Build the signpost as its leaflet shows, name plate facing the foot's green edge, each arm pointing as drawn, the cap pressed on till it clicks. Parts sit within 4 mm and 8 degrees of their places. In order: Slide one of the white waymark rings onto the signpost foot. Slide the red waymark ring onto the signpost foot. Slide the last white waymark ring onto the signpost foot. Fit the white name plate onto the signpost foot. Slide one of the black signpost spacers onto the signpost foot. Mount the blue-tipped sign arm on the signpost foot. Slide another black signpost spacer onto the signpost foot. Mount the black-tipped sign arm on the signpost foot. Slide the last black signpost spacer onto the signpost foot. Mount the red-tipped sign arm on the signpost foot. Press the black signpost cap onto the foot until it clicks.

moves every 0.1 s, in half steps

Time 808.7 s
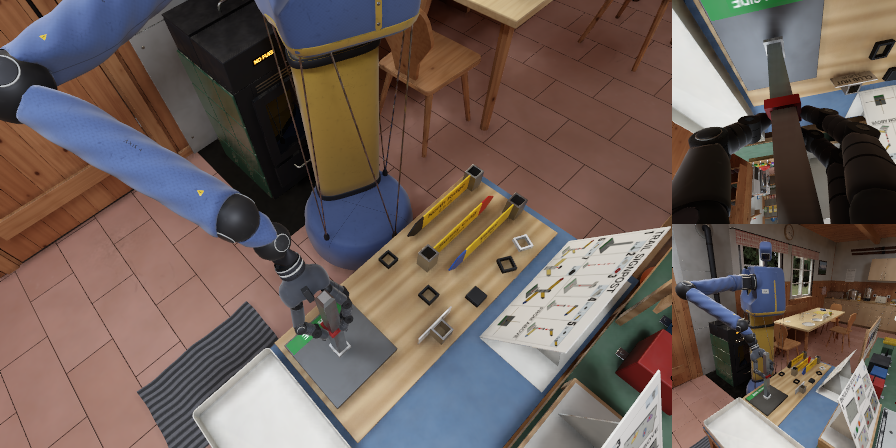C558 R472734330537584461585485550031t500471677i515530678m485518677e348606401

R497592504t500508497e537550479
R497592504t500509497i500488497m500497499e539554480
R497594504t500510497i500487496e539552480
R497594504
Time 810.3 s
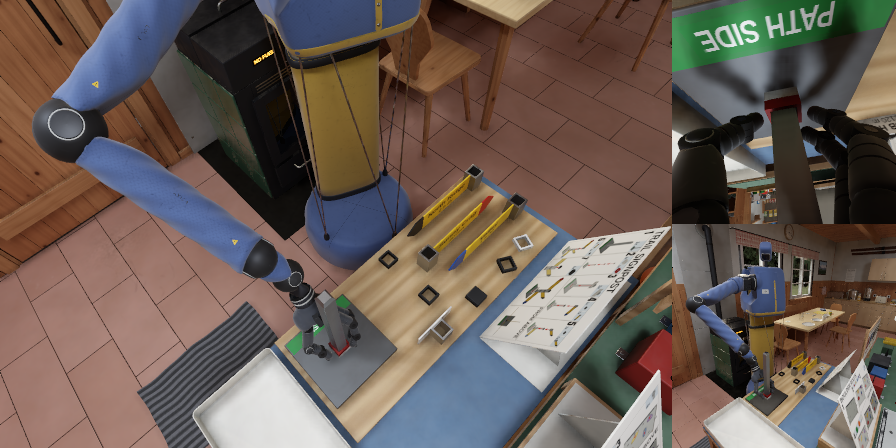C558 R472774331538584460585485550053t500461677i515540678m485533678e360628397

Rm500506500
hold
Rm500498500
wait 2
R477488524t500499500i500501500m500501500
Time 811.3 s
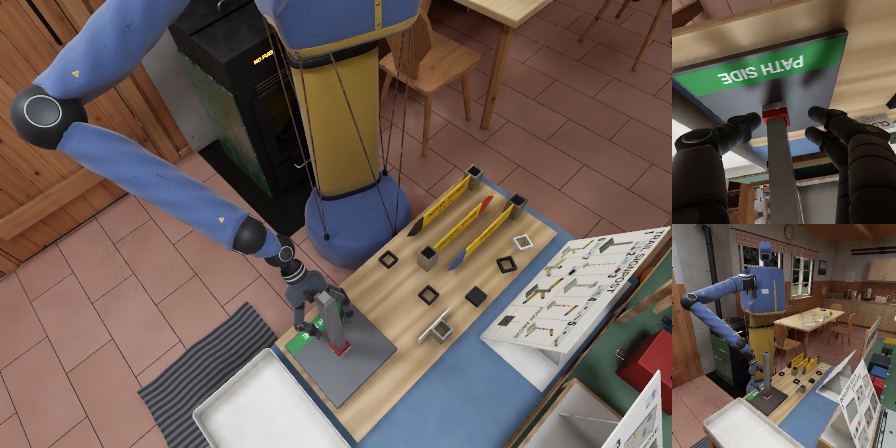C558 R468766345537583459587485547061t500458677i515541678m485541678e351624402

R581476553501508502500e555514467
R596480549499510503500e570520458
R598478548498512501500t500501500e578520456
R595476550500510500500e582522458
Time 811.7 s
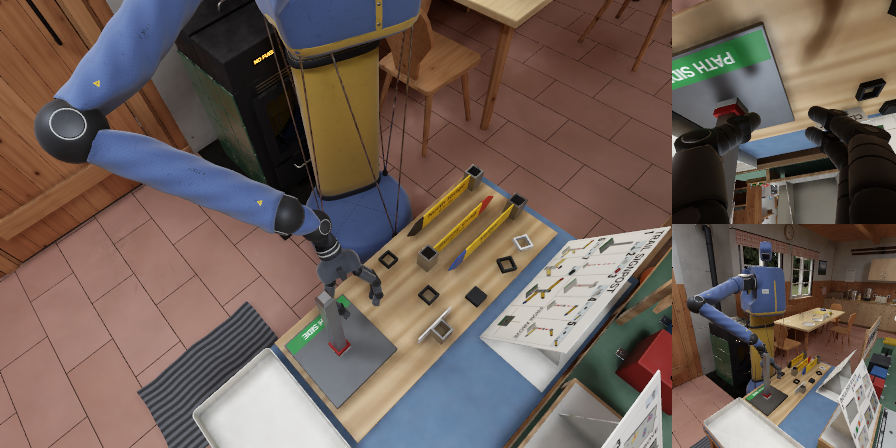C558 R489762355533583456590485540061t500458677i515541678m485541678e362627396

R592476549498510501500e591522458
R595478550498512501500e600524457
R596478547498512501500e604526460
R594482548498510501500e611530465
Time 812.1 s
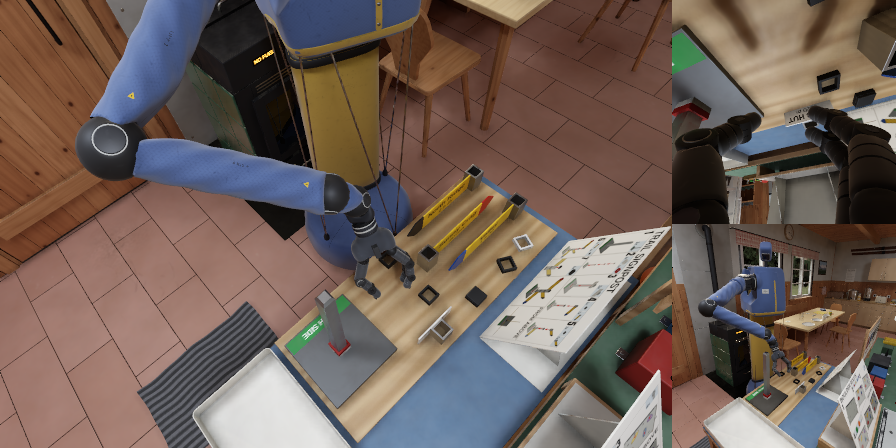C558 R510757366529583452593486533060t500458677i515541678m485541678e381632388

R596484549500510500500i500499500e618534470
R596488547501510502500e624538476
R599490545499510503500e634542482
R599494545498510501500e635544491
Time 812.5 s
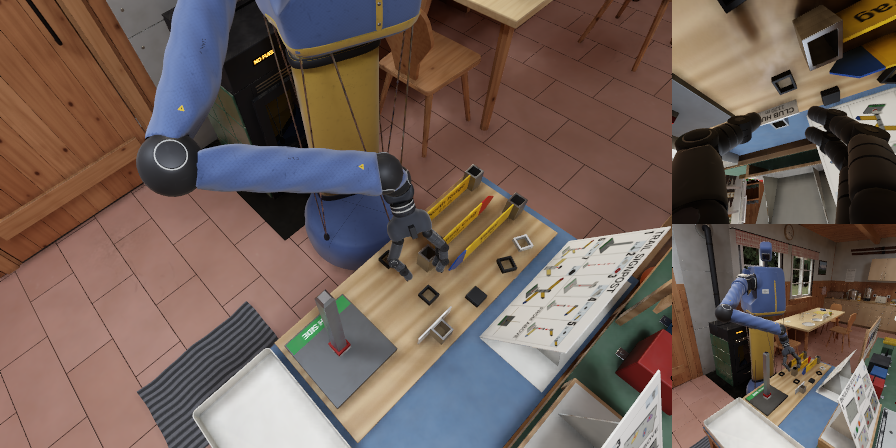C558 R533754376526583450596486526060t500458677i515540678m485541678e406639382

R599496545498510501500e637546498
R598500543498508501500e635546507
R601504544498508501500t500501500e640546515
R600508542499508503500m500499500e636544522
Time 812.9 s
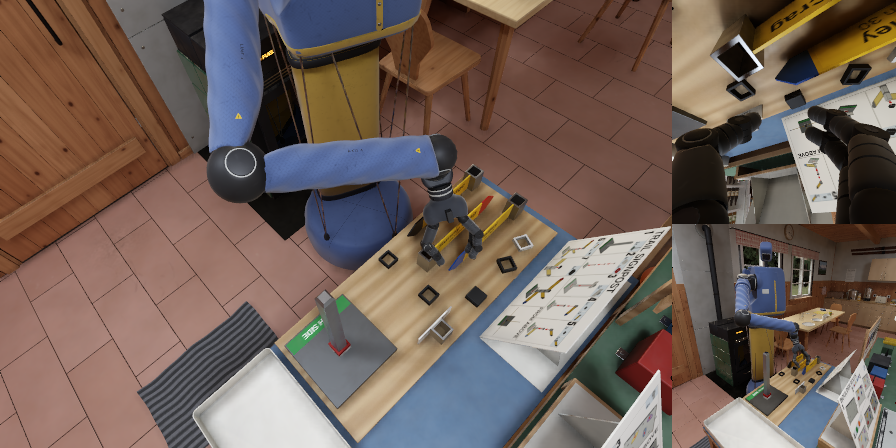C558 R552755384523583448597486521060t500458677i515540678m485541678e434649383

R599512541499508503500e633540528
R596516540498508501500e627536534
R599518541498506501500e623532539
R598520539498506501500e616530543
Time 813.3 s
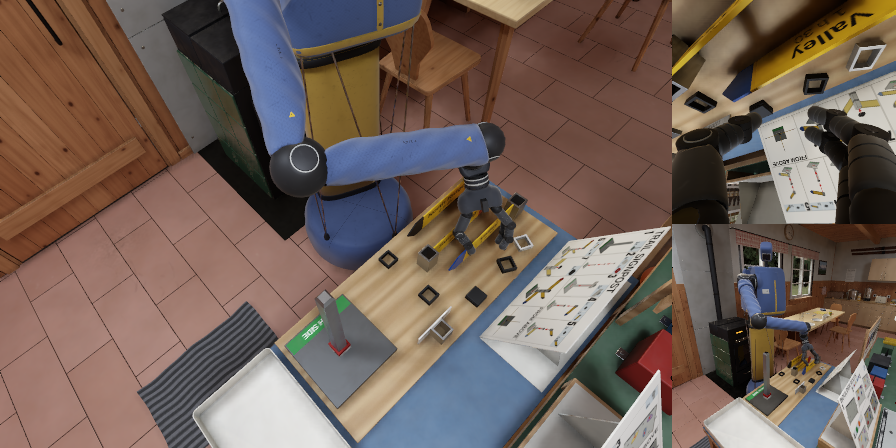C558 R578759393519583447598488515059t500459677i515540678m485540678e462657390

R598522539497506499500e613526549
R598524539499506498500e607524552
R597526537500506500500e604520554
R589532535498504501500e596516556
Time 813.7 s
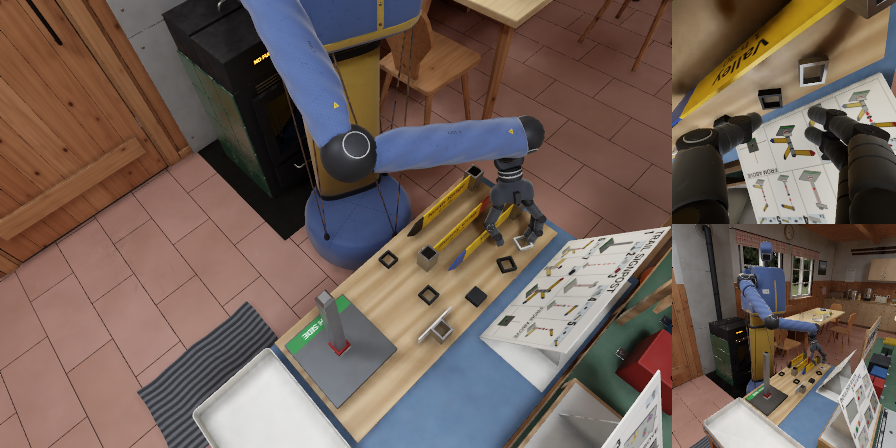C558 R600765401516583446599488510059t500459677i515540678m485540678e486663402

R578538532497502499500i500499500e583514554
R553542521499502498500e558512541
R525542511e530510524
R505528504
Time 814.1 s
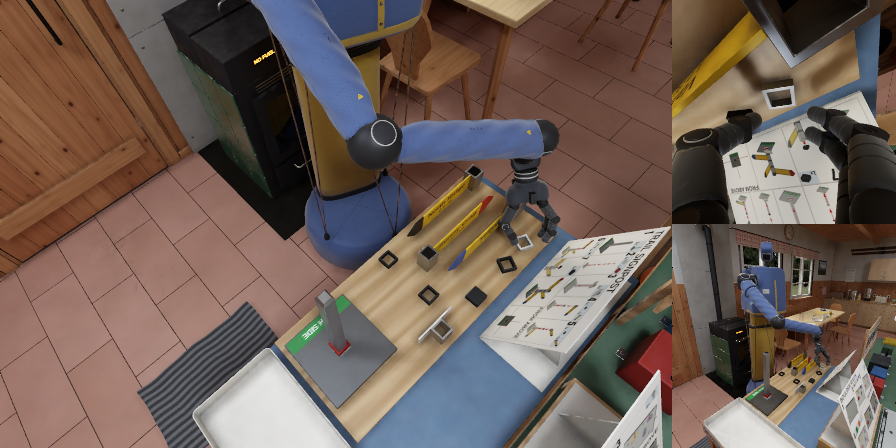C558 R611774405514582445599489509059t500459677i515540678m485540678e499666411

hold
hold
hold
hold
hold
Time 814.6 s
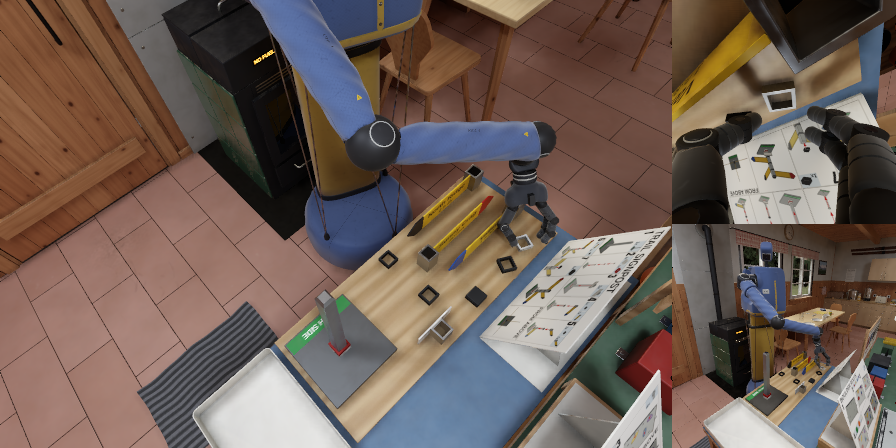C558 R610775405515582445599488509059t500459677i515540678m485540678e498666411

hold
hold
hold
R494514501500502500500t500502500i500499500m500499500
R494528501t500505499i500496500m500497500
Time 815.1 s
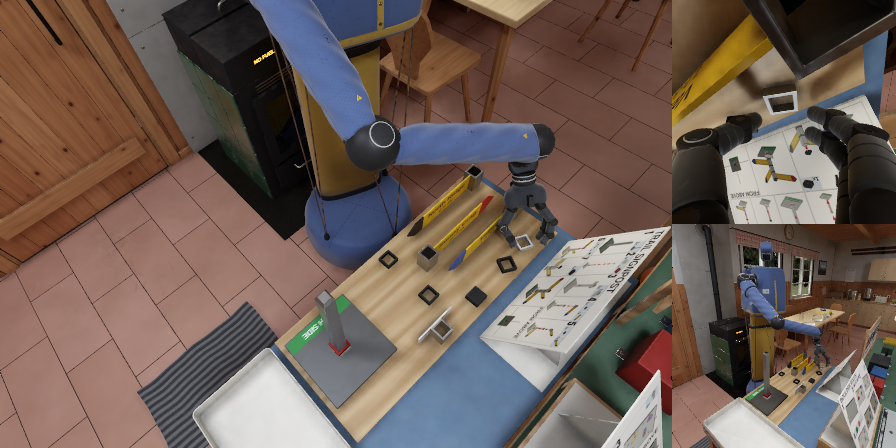C558 R610777405515582445599488508057t500460677i515539678m485540678e498667411

R495528503t500501500i500499500m500500501
R497518504t500504499i500497500m500497500
R497508502t500501500
Rt500503500i500497500
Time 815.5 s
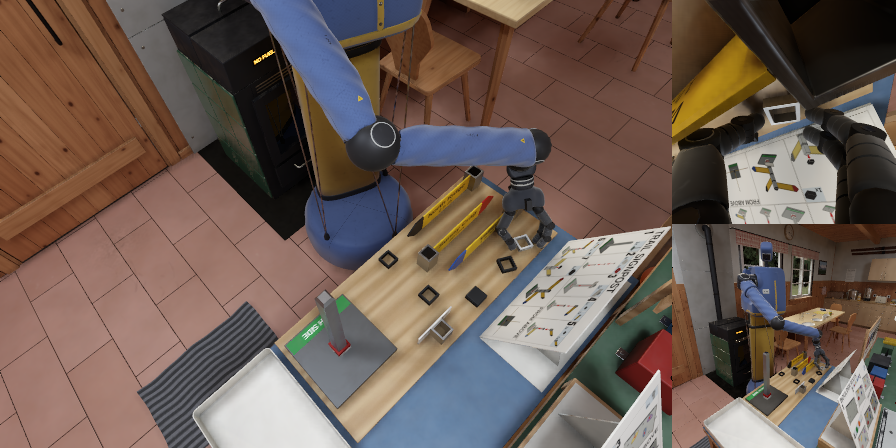C558 R610781405514582445599488508052t500463676i515536678m485537678e498668413

Rt500507499i500495499m500495499
Rt500503500i500496500m500496500
Rt500510500i500489500m500489500
Rt500510501i500489501m500489501
